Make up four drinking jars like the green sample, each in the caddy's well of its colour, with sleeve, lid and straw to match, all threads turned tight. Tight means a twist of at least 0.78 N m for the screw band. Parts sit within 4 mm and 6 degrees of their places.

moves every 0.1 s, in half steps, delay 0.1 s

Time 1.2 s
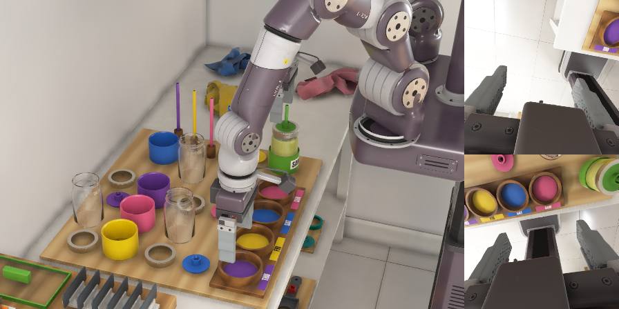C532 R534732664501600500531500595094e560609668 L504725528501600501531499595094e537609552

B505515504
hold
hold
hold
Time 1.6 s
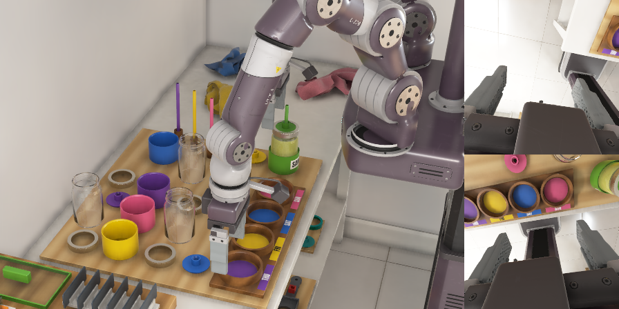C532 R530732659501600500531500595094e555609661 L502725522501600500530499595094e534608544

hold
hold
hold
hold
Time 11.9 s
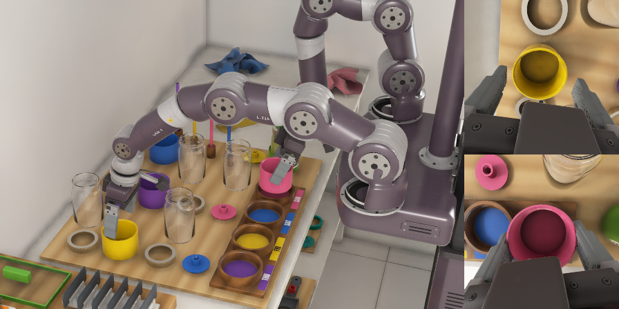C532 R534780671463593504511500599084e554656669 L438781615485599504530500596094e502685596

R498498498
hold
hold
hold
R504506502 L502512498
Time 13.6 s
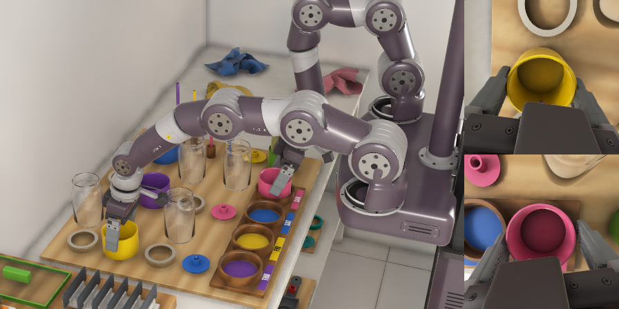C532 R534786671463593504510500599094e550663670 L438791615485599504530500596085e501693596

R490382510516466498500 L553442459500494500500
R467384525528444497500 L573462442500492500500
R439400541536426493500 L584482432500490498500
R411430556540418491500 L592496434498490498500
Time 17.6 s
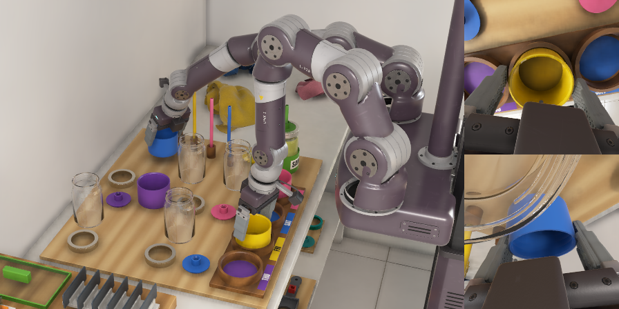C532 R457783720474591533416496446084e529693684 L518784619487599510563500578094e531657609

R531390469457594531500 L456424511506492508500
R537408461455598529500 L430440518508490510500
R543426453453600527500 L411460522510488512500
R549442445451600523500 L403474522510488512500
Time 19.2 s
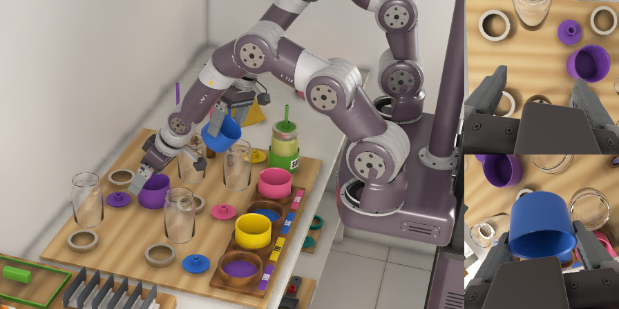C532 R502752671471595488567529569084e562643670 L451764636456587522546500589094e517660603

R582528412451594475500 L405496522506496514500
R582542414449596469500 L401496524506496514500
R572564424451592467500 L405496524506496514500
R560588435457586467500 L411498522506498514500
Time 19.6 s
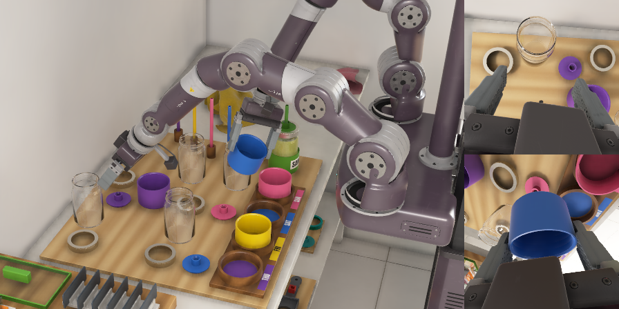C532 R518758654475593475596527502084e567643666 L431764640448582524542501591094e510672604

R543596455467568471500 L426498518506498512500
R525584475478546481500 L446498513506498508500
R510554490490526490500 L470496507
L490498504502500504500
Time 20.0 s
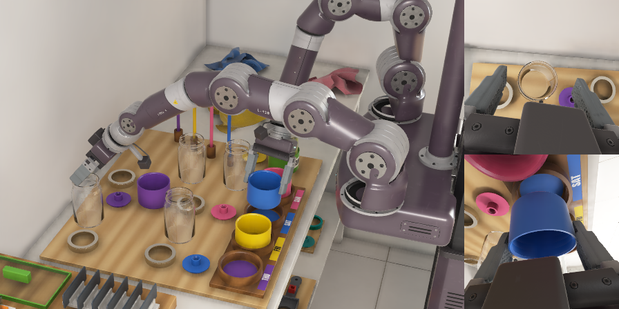C532 R526776644478591464588502452084e562658664 L415763644442578525540500591094e505685605

hold
R504498500 L504498500
hold
R502504498 L502506498
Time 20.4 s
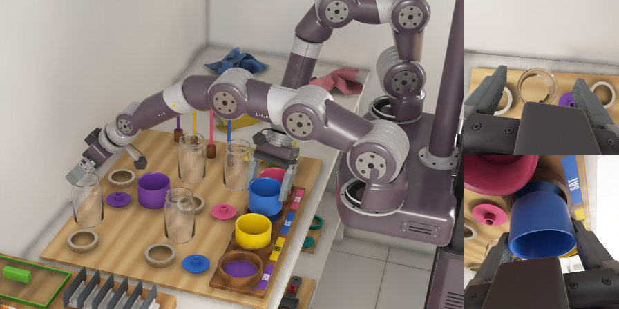C532 R527779644478591464585500448084e562660664 L413763645441577526540500591094e504687605

R502510498498500500500 L502520498
R502520498 L502538498
R502528500 L500556498
R502532500 L502562498
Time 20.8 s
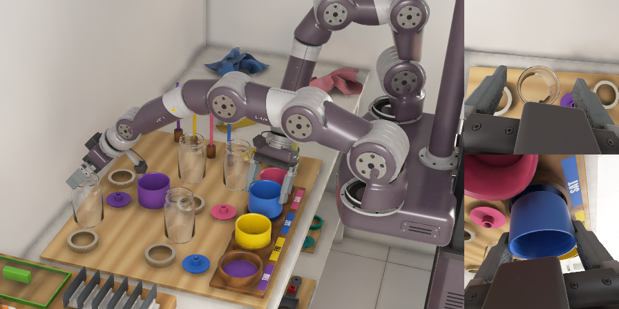C532 R527781644478590464585500448084e561663665 L413767645441577526541500591094e504690605

R502528500 L502556498
R502520500 L502538500
R502512500500500502510 L502524500500500500472
L504510500
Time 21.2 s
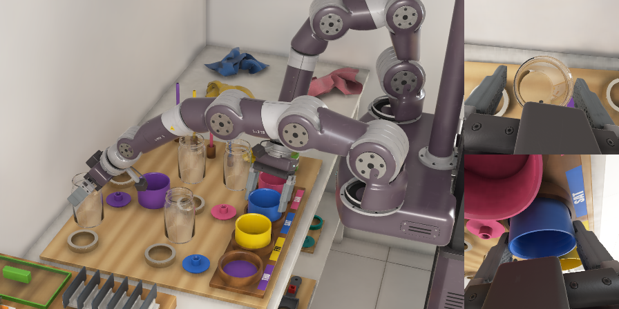C532 R527788644478591464585500448084e559668665 L413779644441577526540500591094e503700605

R502502500
hold
hold
R502502500502500500500
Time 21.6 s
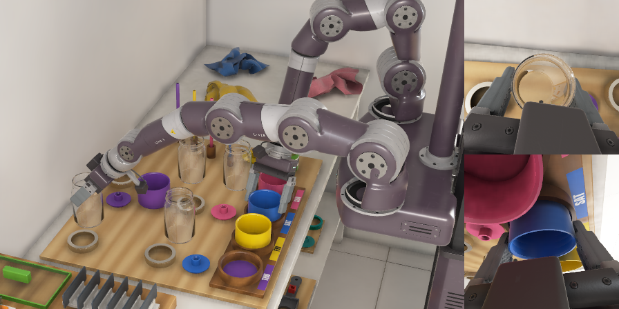C532 R527788644478590463585500448084e559669665 L413781645441577526541500591074e503702605

hold
R502486498 L502478498
R502470498 L504446498
R502450500500498500500 L512404496498502502500
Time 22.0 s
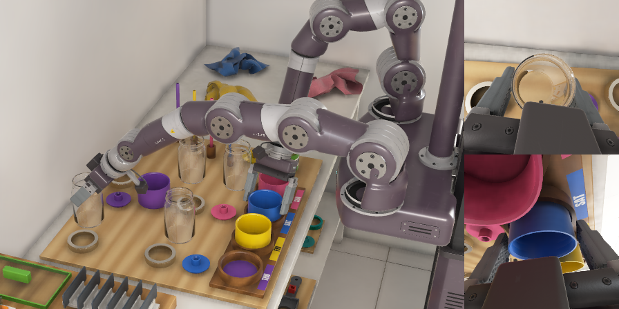C532 R527788644478591464585500448094e560669664 L414780644442577526541500591074e503701605

R504434500502494502500 L530378493496506502500
R504424506508478506500 L558374487494508502500
R500422512518456510500 L589388478492510502500
R495432522526440513500 L613418473492512502500
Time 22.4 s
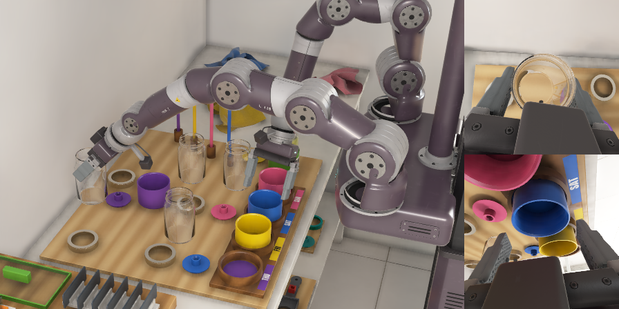C532 R527775644478591465589503454094e563657664 L419759643441577526544503590074e507677604

R489446532530434515500 L627444469492514502500
R485462544528434513500 L635466467492514500500
R481472552528432511500 L639478467492514500500
R479482558528432509500 L641490469492514502500
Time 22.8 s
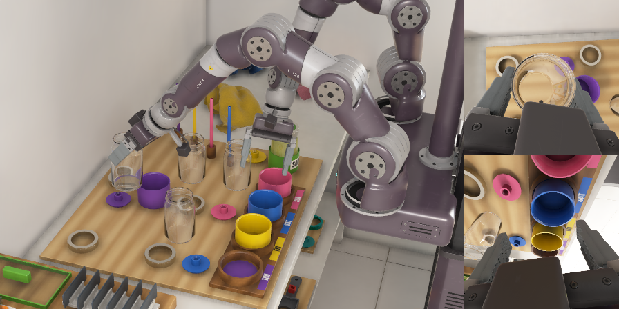C532 R525763651483595473598517499094e564645665 L444746636443577528552508585074e522652599

R479490562528432507500 L643498467492516502500
R476498565526432505500 L645504465494518500500
R474504567524430503500 L643506467494518500500
R472510571524430501500 L643506467500520498500
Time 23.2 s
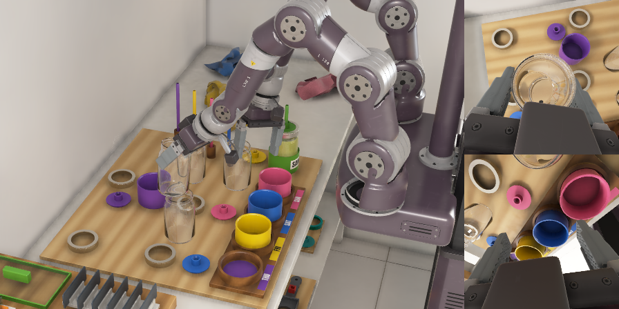C532 R520761663489598484586518548094e560643668 L473745630445578530561513578074e538641594

R472514573522430499500 L643508469506522492500
R472514571520432494500e482516516 L641520471512522490500e514486484
R474514565516438494500e469526523 L635538473514522490500e496510492
R481512556512450494500 L604554480512516492500e476540503
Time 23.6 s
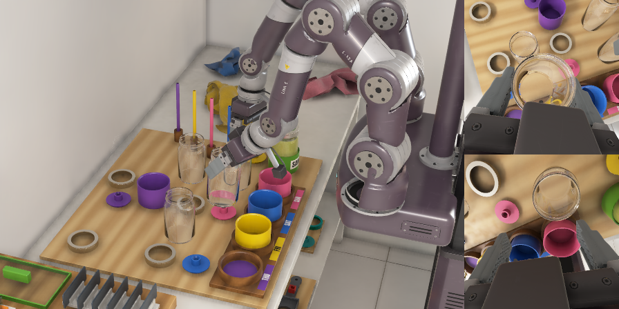C532 R514763677495600494551508585094e554648673 L502747623452578541572508569074e548636589

R487510540510462494500 L562562487508510494500
R491504524508476496500 L530548493
L512520496502502498500
hold
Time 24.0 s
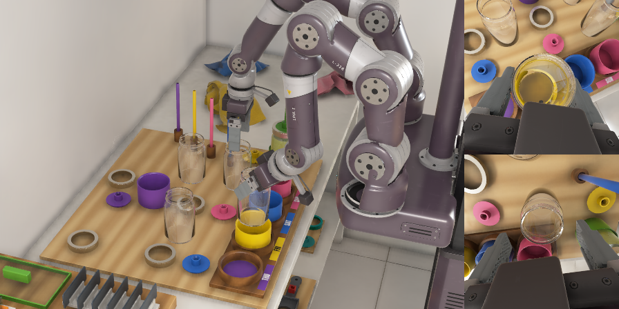C532 R510765686500600499525501597094e550651677 L517759620459577549577500564074e541645592

hold
R502498500
hold
R500502500 L500502500
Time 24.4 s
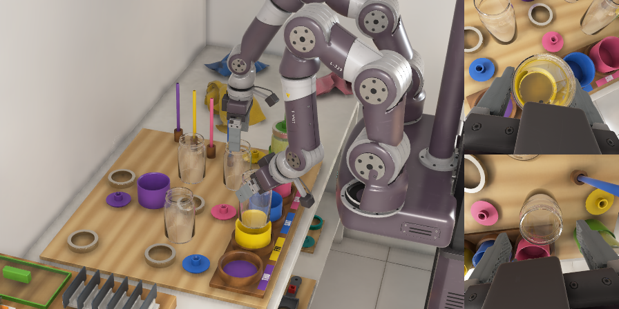C532 R510765686500600500524500597094e550651676 L517759620459577550577500563074e540646592

R500512498 L500512500
R500526498 L502526500
R500548498 L500546500
R502562498 L502560500
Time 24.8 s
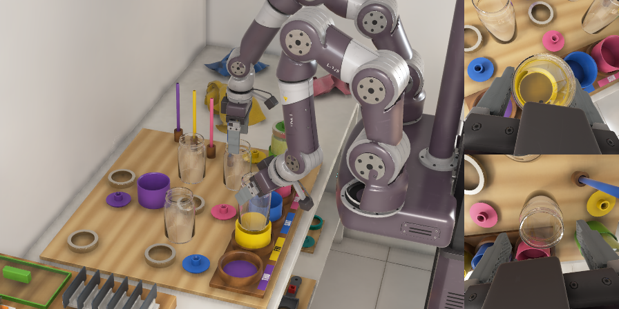C532 R510768686500600500524500597094e549653677 L517762620459576550577500563074e537649593

R502560498 L502558498
R502548500 L502546498
R502530500 L504530498
R504516498498500502472e492510502 L504518498498500500514e500520504
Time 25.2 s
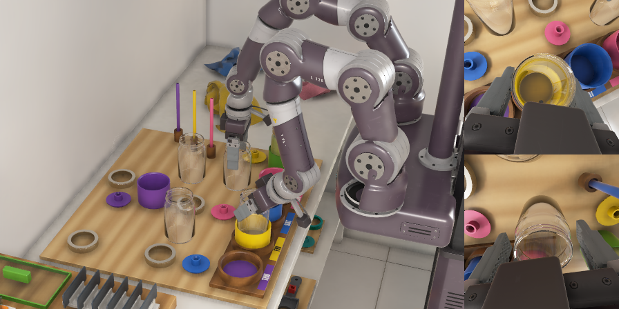C532 R510780686500600500524500597094e543662678 L517774621459576550577500563074e529662597

R502506498e490504504
R502502500500500500500e494500502
Re496502500 L502500500500500500500
R502498498 L500494500
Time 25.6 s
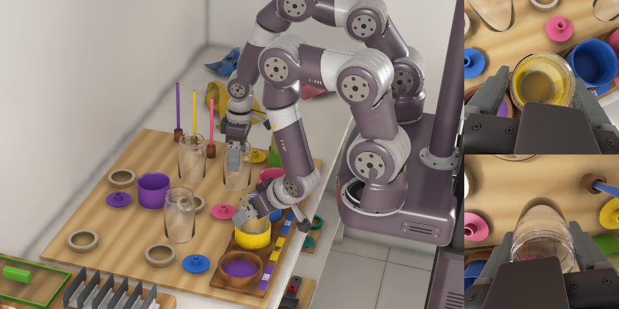C532 R510782686500600500524500597075e541663679 L517777620459577550577500563088e529664598

R502482498 L500468500
R504460498 L502438498
R504434496 L504404498
R508418490500498500500 L500390496498498500500
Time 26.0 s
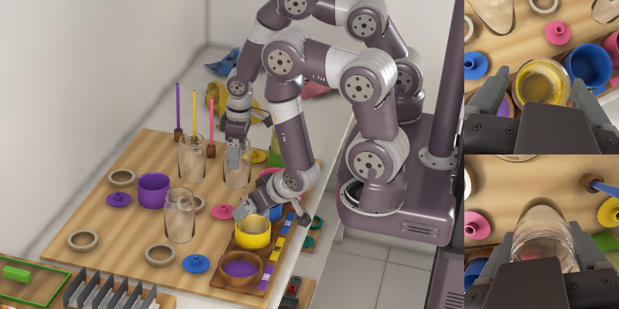C532 R510779686500600500524500597075e543660678 L517771620459577550577500563088e532658596

R513414474500492500500 L484406488490492496500
R519420456500486500500 L465436477478484489460
R525436437500482500500 L441482465468474485460
R530452423500478500500 L429522456464468479463
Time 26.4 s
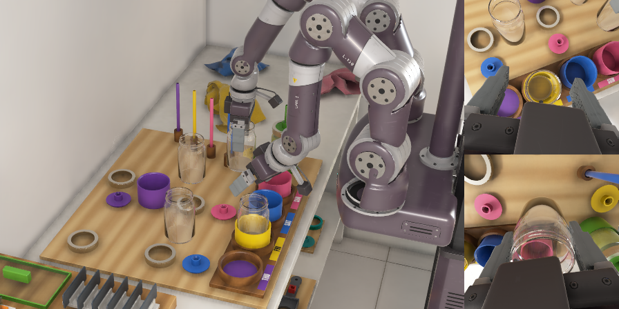C532 R513763681500600500519500598075e552648673 L513752618459581541574503567083e548637588

R534468415500474500500 L421552454471460467500
R536480411498472498500 L417568452479454459500
R538490409498470498500e513490474 L421584454485454458500e396574508
R538498411498468500500 L431594456489458460500
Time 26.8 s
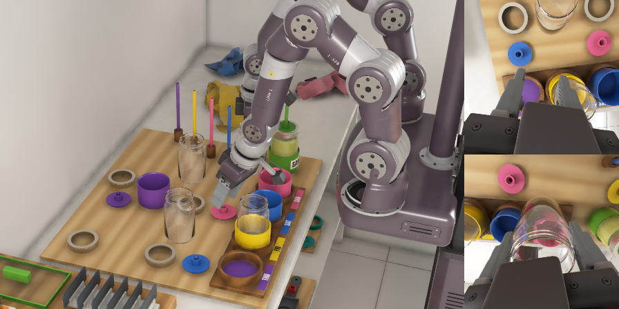C532 R519756664499600500502500600075e559641664 L497761609471595513555505584046e537641591

R536508417500470500500 L445604461491466466500
R532516429500474500500 L463604473491474472500
R521524452498482498500 L480590486492484482500
R513526474498490500500 L494566492496492490500
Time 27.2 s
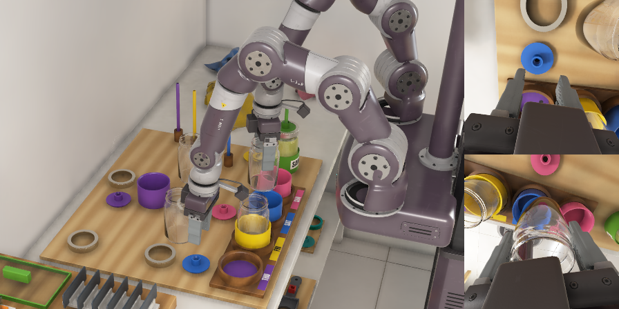C532 R526757648499600501481499598075e561640655 L485782602496600502533500594046e517661592

L500534498
R504502498 L502510500
hold
hold
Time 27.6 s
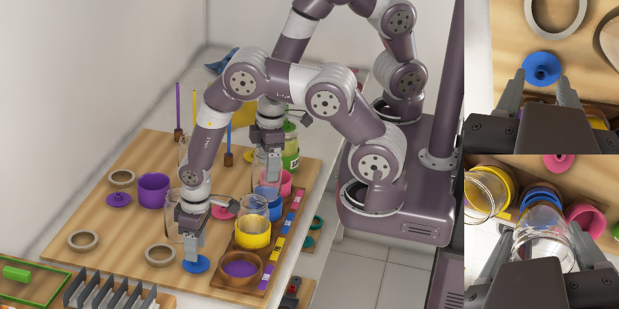C532 R527761645500600500477500597075e560642652 L484791601500600500530500596046e512669593

R502510500 L502502500
R502526498500500498500 L502508498
R502548498 L504516498
R502560498 L502524500
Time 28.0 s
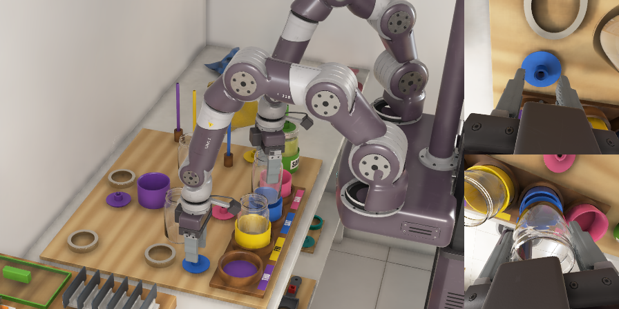C532 R527764644500600500477500597075e558644652 L484791601500600500530500595046e511670593

R502558500 L502526500
R504548500 L502520500
R502532500 L502514500
R504520500500500502513 L502508500500498502469
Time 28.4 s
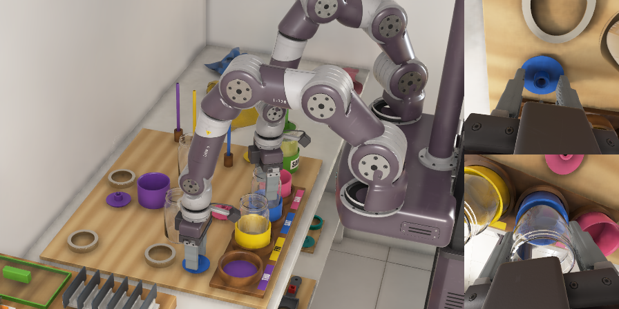C532 R527776644501600500477500597075e550653650 L484797601500600500530500595046e510674593

hold
L504498500500500500500
hold
R500494500 L500494502
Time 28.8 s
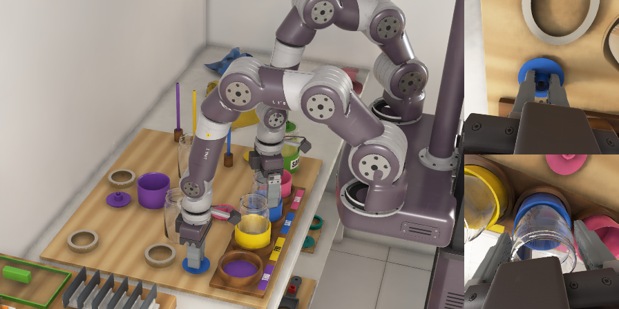C532 R527779644500600500477500597088e549655650 L485798601500600500529500596020e509675593

R500472500 L500470502500500500492
R502444502 L502440500
R506414504 L504404500
R506396510500504500500 L506382500
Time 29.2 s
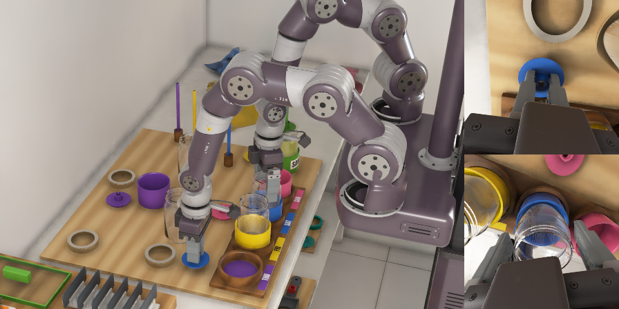C532 R527773644500600500477500597088e552650650 L484792601500600500529500596020e511670593

R511402544500516498500 L506372502
R516418580500528498500 L510374510498504498500
R520438604500536498500 L537406541498516498500
R521448615502542500500 L568440572500528498500
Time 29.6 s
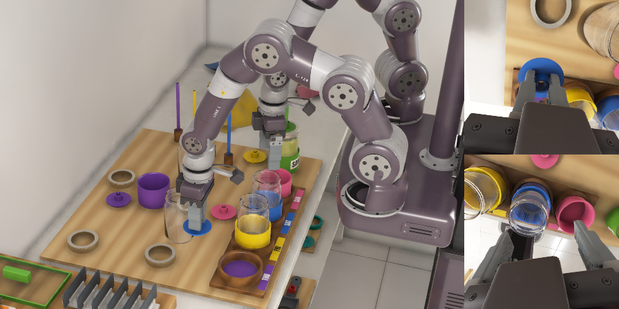C532 R529754652500600499487501599088e565637658 L485767601499600500530500595020e523651590

R523454619502546500500 L586472588500536498500
R523454617502546498500 L592488594500540498500
R521456615502544498500 L594496596500542498500
R521458609504542498500 L594496594502544498500
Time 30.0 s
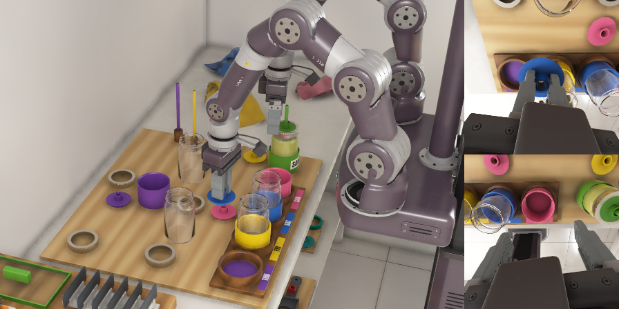C532 R533744676499600498518502598088e575631669 L501759618499600499552501586020e535644598

R518466586504534498500 L592496594502544498500
R515476560502524498500 L590496588502542498500
R507488532502514500500 L572498572502534498500
R504494512 L553498551502526498500
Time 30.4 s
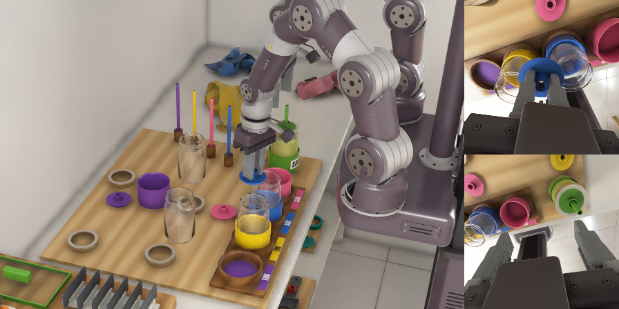C532 R536737694500600499541501591088e580630674 L519758637499600499575501566020e545643608

L529498527
hold
hold
hold
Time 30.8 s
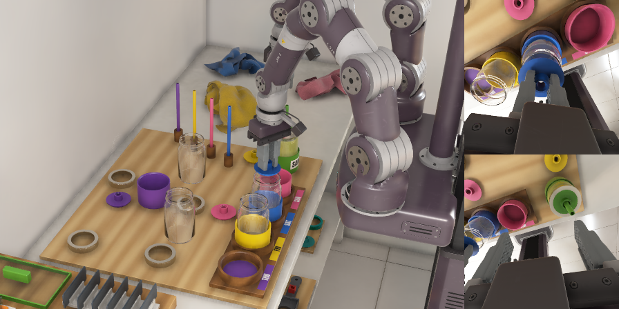C532 R536736696500600499543501590088e580629675 L526758644500600500582500557020e549643612

hold
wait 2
R502498496
hold
hold
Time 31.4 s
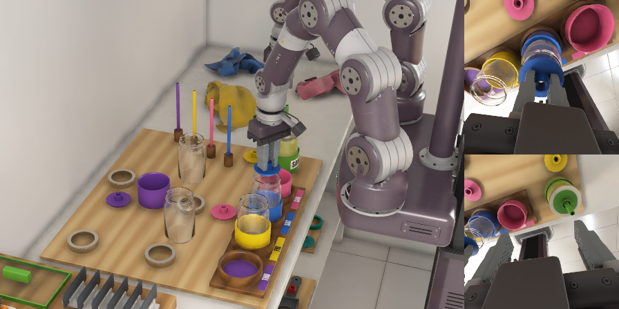C532 R536736696500600500543500590088e580629674 L526758644500600500582500557020e549643612

hold
R500504492504498506500 L502506498
R496510486508494514500 L502516498500502500500
R482514482509492524500 L502522496
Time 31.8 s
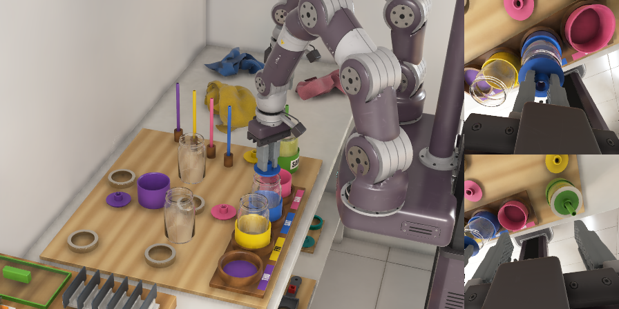C532 R536737695497600501543500590088e581629674 L526759644500600500582500557020e549643612

R468518481511490532500 L502524496
R456520481513488536500 L502520498
R451520477513488538500 L502514498500500500522
R447518475513488538500
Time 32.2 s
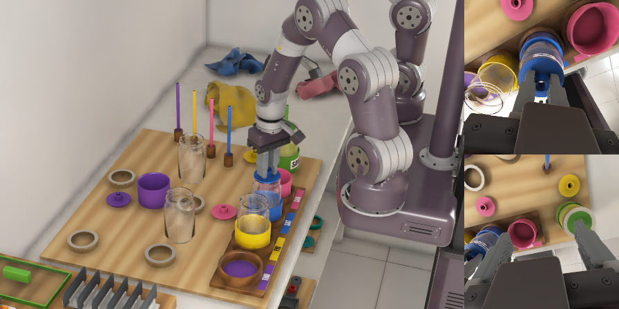C532 R529742692475596509536501593088e582630672 L526764644500600500583500556020e547646614

R447518475513486540500
R445520469511486540500
R445520463509484540500
R445520469507478536500
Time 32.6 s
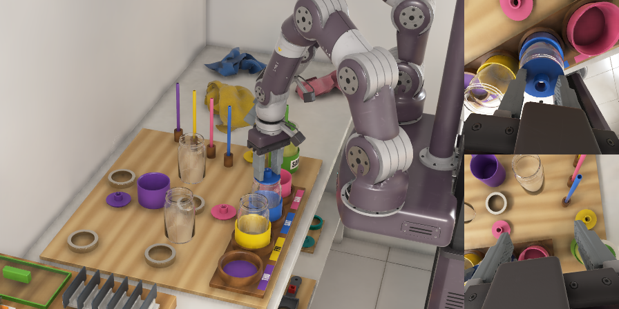C532 R517746687449585514527500596088e578634671 L526764644500600500583500556042e547647615

R445518477503470530500 L500494498
R444520489497462522500 L500470500
R456522501494454518500 L494444502500494500500
R500524492496452520500 L460442513500466500500
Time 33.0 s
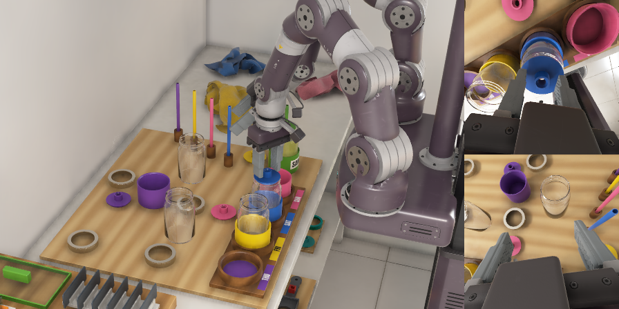C532 R506751683432573501504502600088e568642674 L526761644500600500582500557042e548645614

R547524473495452524500 L419458524500434500540
R569524456497454526500 L391486531500418500540
R573524444497458528500 L381512535500416500530
R572526434495460522500 L381538535500418500500
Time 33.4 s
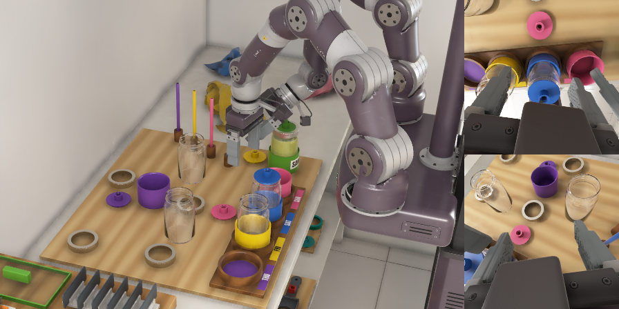C532 R514756677424561475470502595088e564650687 L508754650500600500548500588090e542645612

R568530428492460514500 L387558533502422502500
R566536424490460514500 L401578528502428502500
R562540423488464516500 L419596522502436502500
R554542431488472518500 L442610517502448502500
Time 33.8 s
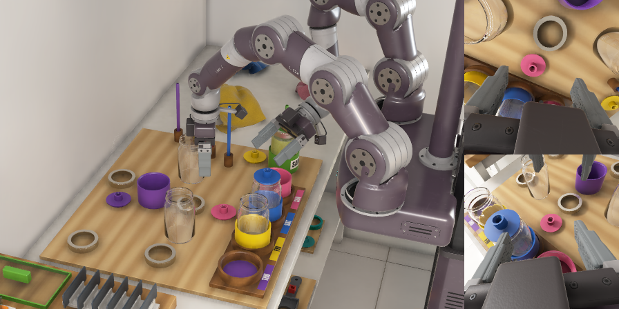C532 R528762662428549451445502584088e563663697 L486768657501600499496501600090e527663619

R545544441488476520500 L462616511502460502500
R527540463490484516500 L480598506502474502500
R512534482494490512500 L492574500502484504500
R504520494 L498540498
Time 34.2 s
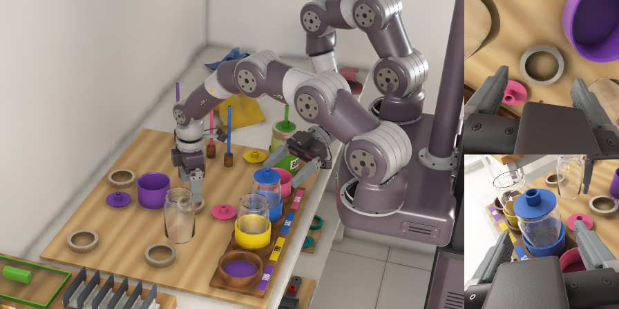C532 R535771652431536438433501574088e560683703 L479789659501600500470501595090e519685624

R502508496 L502514498500498502500
hold
hold
R486504488500500500500 L502506498
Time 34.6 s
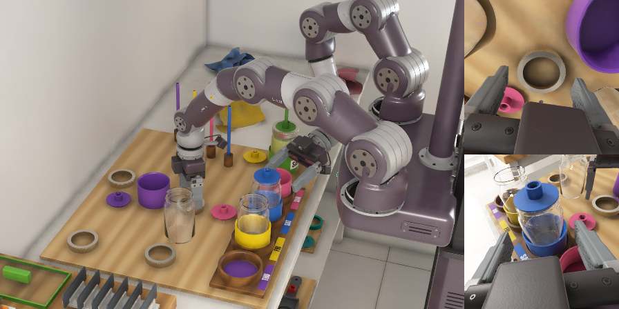C532 R535773652431534436432500574088e560688704 L479793659500600499468500595090e518689624

R473512473 L502516498502502500500
R461516461 L500528498
R459518459500500500500 L500530496
R467514465 L502522498
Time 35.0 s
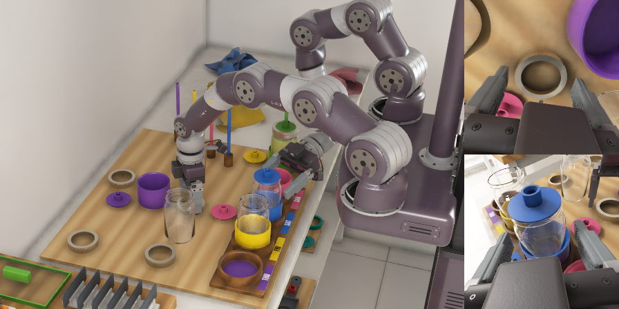C532 R529776647431534436432500573088e553690696 L479797659500600500469500595090e518692624

R479508477500500500476 L502514498500500500470
R492504490
hold
hold
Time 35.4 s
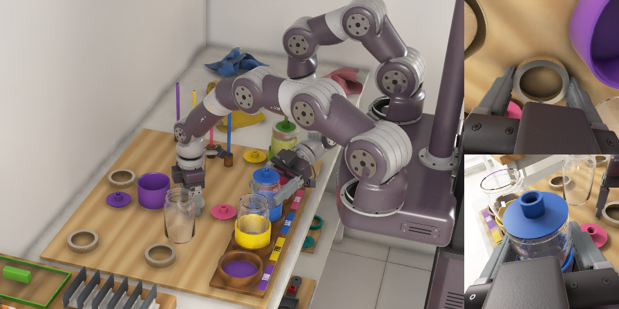C532 R525778643431534436432500573074e548692688 L479800659500600500469500595072e517695625

L500494498
L502472498
L504444498500494500500
L512414496500470500500
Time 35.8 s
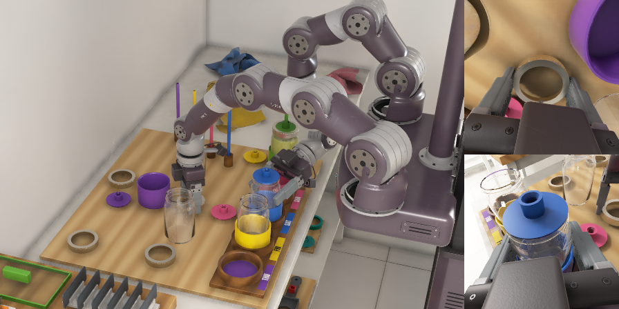C532 R525778643431534436432500573075e548692688 L479796659500600500469500595072e518693624

L526394491500444500500
L550392483500424498500
L571400476500414496500
L585412472500410496500
